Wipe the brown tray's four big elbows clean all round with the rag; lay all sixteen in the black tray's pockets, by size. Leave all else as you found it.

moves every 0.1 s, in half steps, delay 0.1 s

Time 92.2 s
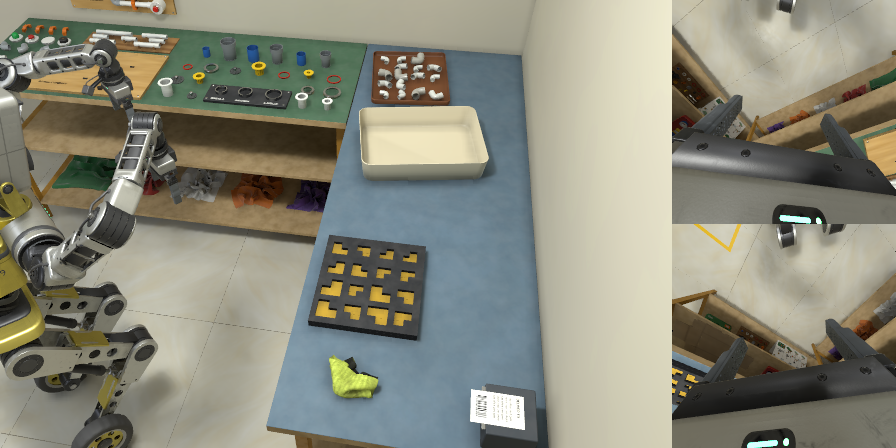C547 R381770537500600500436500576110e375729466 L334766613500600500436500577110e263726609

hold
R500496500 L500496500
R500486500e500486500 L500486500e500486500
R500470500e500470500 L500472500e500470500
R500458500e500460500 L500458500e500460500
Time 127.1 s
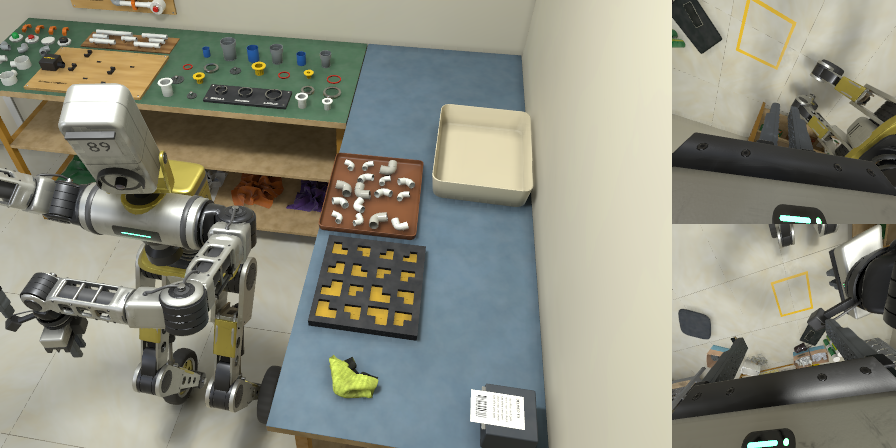C547 R321738415500600500598500480110e282696473 L354781417500600500496500600013e425726407

B502500502
B499500507
B499500515
B500500524
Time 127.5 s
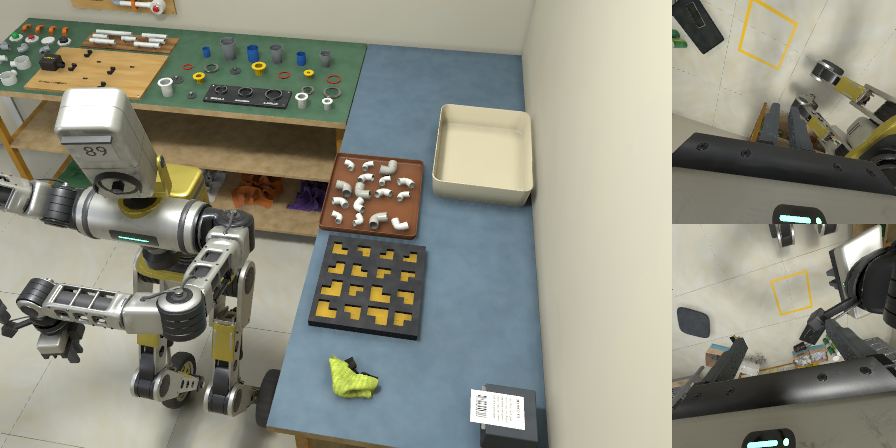C547 R322737413500600500598500481110e282696471 L355781416500600500494500600013e427726407

B501500532
R503500499 L502500501 B501500538
B500500545
B500500552
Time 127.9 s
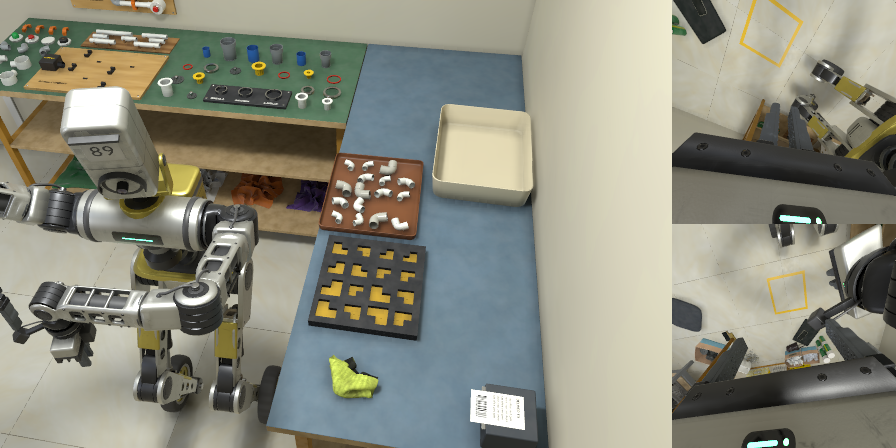C547 R331738406500600500600500491110e286696459 L364781413500600500484500599013e438726412

B500500558
L501500498 B500500563
B500500568
L502500501 B500500573
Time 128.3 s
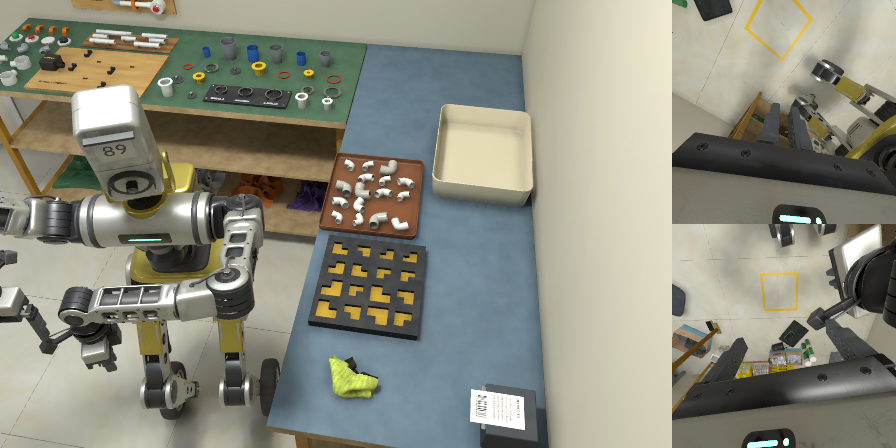C547 R349738398500600500600500509110e296696441 L380781410500600500467500594013e453726424

B500500577
B500500579
B500500581
L500500500 B500500583
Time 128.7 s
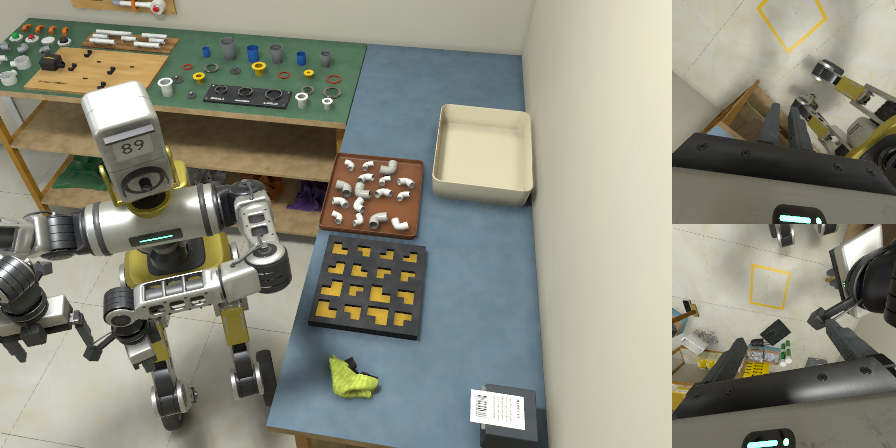C547 R373738392500600500595500532110e312696421 L401781411500600500446500584013e470726442

B500500584
R502500501 B500500584
B500500583
B500500581
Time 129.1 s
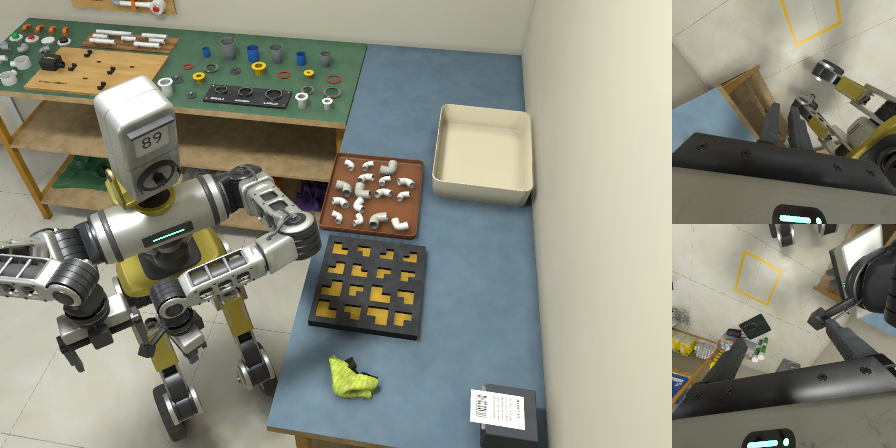C547 R401738393500600500584500555110e335696405 L423781418500600500427500568013e482726464

B500500579
B500500577
B500500573
B500500568
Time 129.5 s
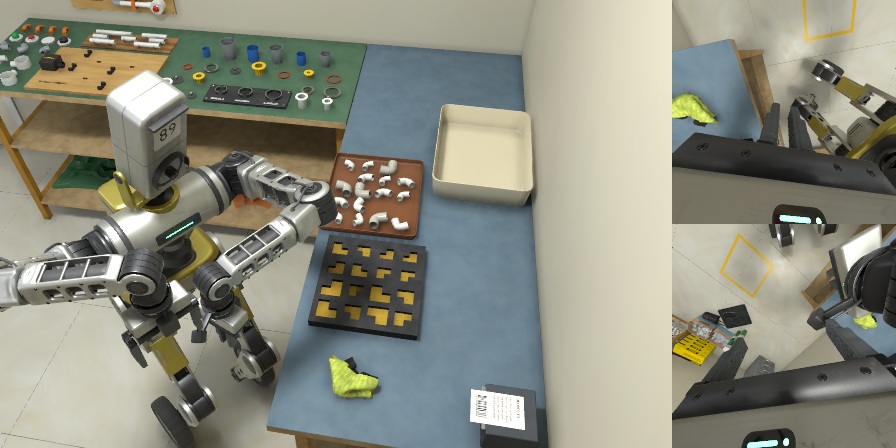C547 R426738399500600500569500573110e358696396 L441781429499600500413500549013e487726487

B500500563
R498500499 B500500558
B500500552
B500500545
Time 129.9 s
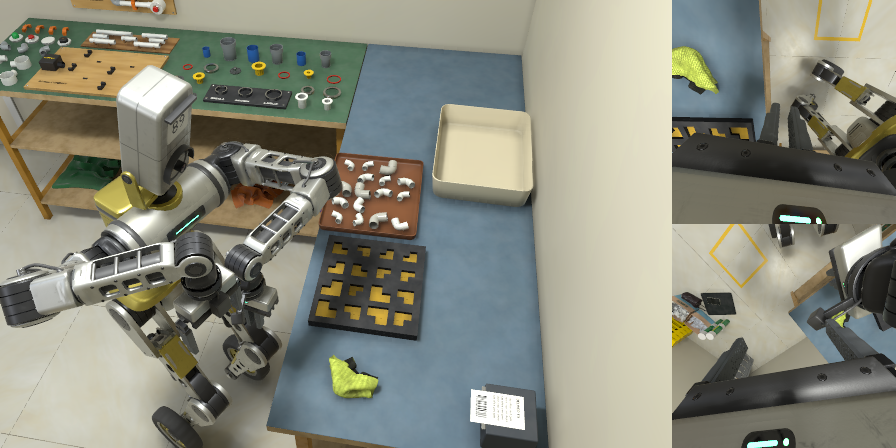C547 R444738408500600500554500584110e376696393 L453781440500600500405500532013e488726505

B500500538
B500500531
L498500499 B500500524
R499500497 B500500516
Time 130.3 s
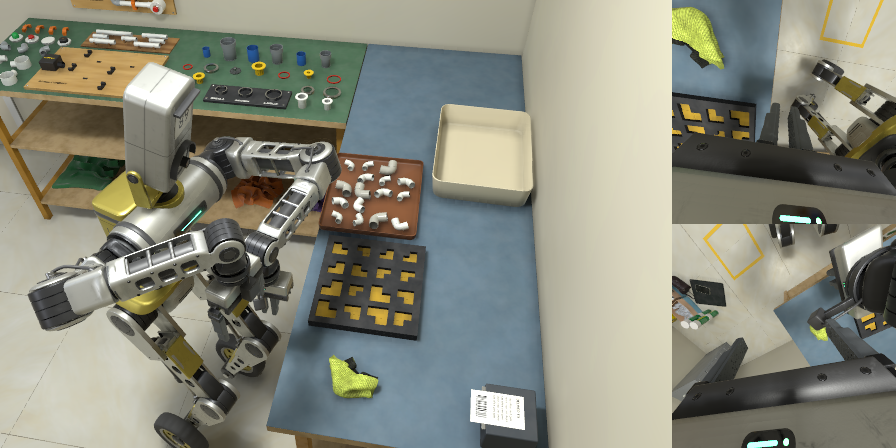C547 R453738415500600500545500590110e387696392 L459781448500600500402500521013e487726515

L499500497 B500500508
R498500499
hold
hold
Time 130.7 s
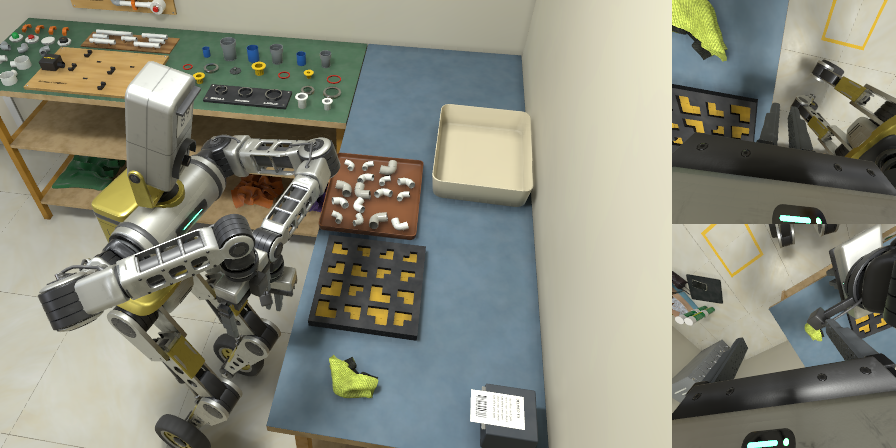C547 R455738416500600500543500590110e388696392 L460781449500600500402500519013e486726516

hold
R511512502500508500460 L508502514500506500529
R525526501500518500460 L521506531500512500500
R546550505500532500462 L539510559500522500500
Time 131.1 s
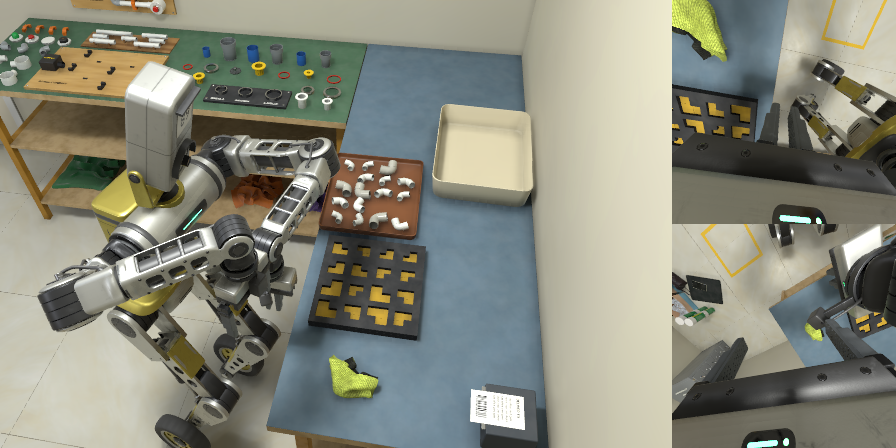C547 R456739416500600500546500589080e390696392 L461781451500600500402500522037e488726520

R564570507500546500500 L555514583500532500500
R577582508500556500500e565508524 L563516595500538500500
R580586507500558500500e573514526 L566518599500540500500
R580586507500558500500e578534518 L566518602500540500500
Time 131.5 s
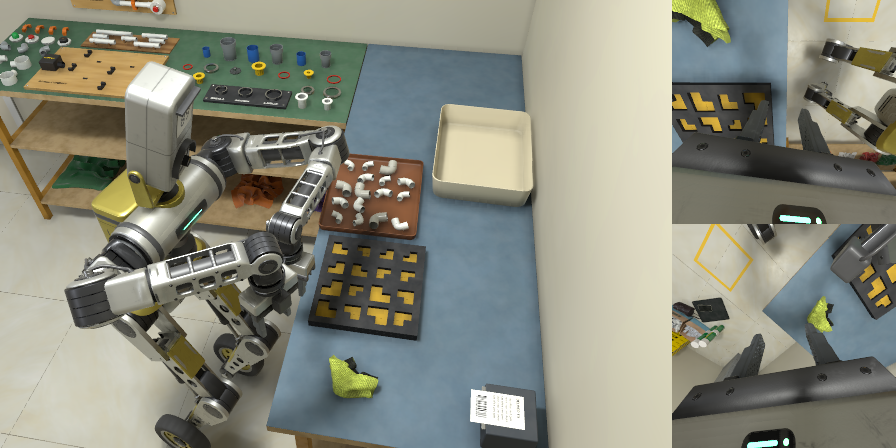C547 R470754418499600500574500567057e404699397 L473784469500600499411500545042e494731541

R582588508499560497500 L566518602500542500500
R582588508499560497500 L566518602503542499500
R582586508500558500500e579558525 L566518602503540499500
R582588508500558500500e578568529 L566518599500540500500
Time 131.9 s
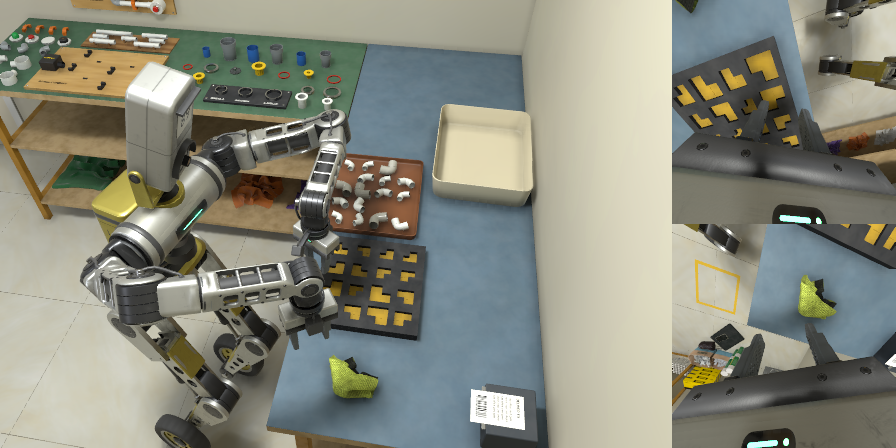C547 R488773419500600500596500529057e421709402 L488788491500600500428500570042e492737566

R580588507499558497500e573574534 L566518599500542500500
R570584508499552497500e562574533 L566516602501542498500
R555578506501542498500 L566516602501542498500
R533558504500524500500 L565518601502542501500
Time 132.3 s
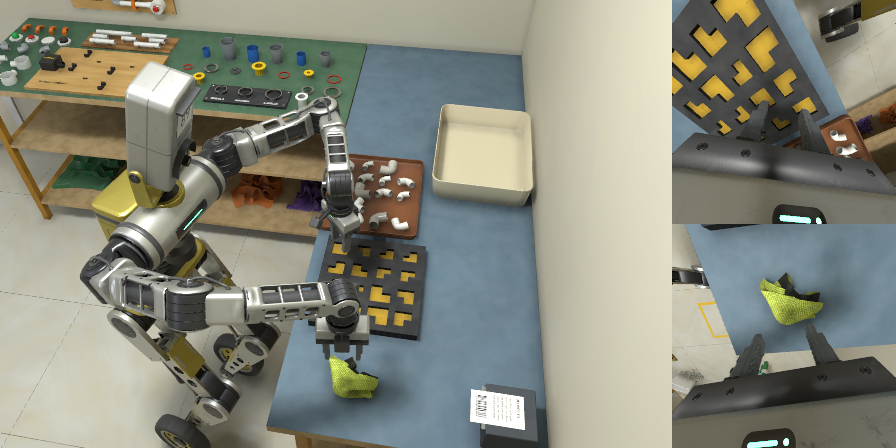C547 R504792421500600500599501489057e435725409 L502792512500600499452501588042e484741585

R514534499498508499500 L565518601502542501500
R503514499 L566516599501540498500
L567516600501540498500
L566518599500542500500
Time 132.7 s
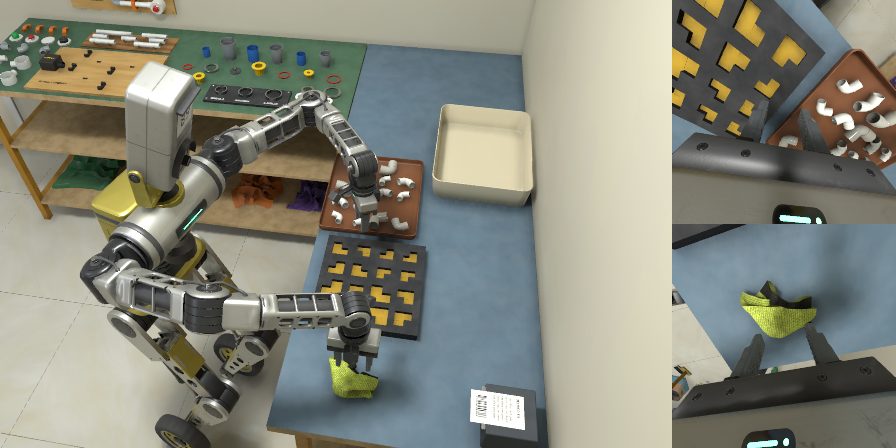C547 R506798421500600500598500482057e437728410 L516796534500600500480500598042e476744595

L562524594500540500500e477502521
L548538574501530498500
L533550549501520498500
L516546524501512498500
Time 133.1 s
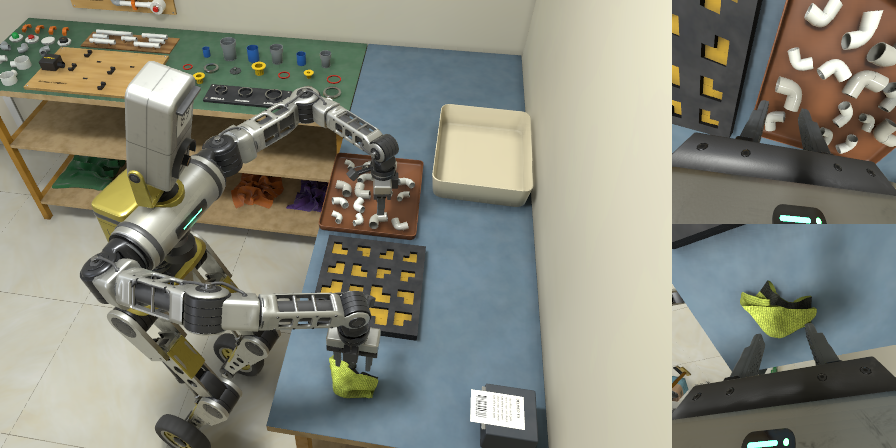C547 R506798421500600500598500483057e437728410 L528803552499600500505500600042e473746598

L505528508
L500512500
L500504500500500500500
hold
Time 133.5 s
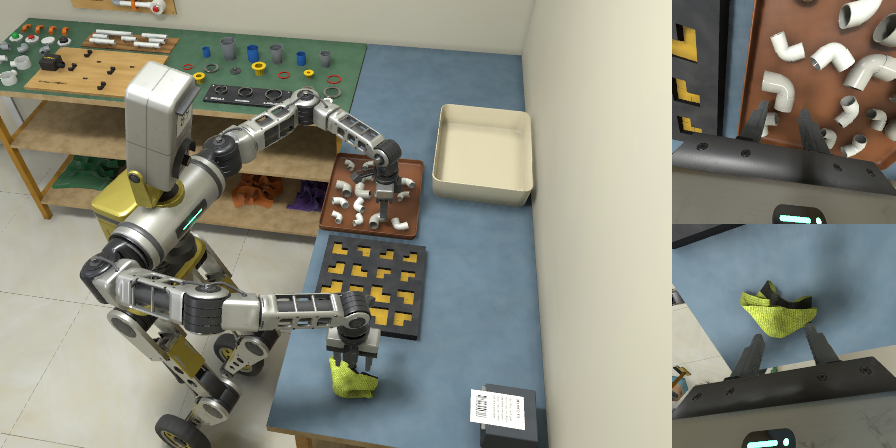C547 R506798421500600500598500483057e437728410 L530808554500600500509500600042e473747599

hold
R489502495 L500512500
R477508491 L502526501
R484532492 L502532501500502500500
